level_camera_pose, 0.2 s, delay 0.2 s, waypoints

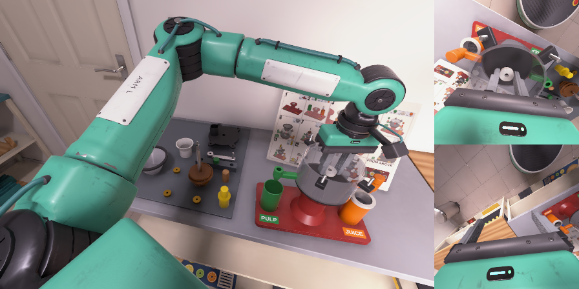R 494 185 -66, 0 100 0, -81 0 59, 110. L 281 360 334, 0 100 1, -100 0 1, 31. Base. Head 36 40. Camera 565, 0 64 77, 100 0 0
R623546233500600500419500559110 L570590333500600501400500501031 B500500500 E500500

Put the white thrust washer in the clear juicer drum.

R623546234 L570592333500600500400500499022
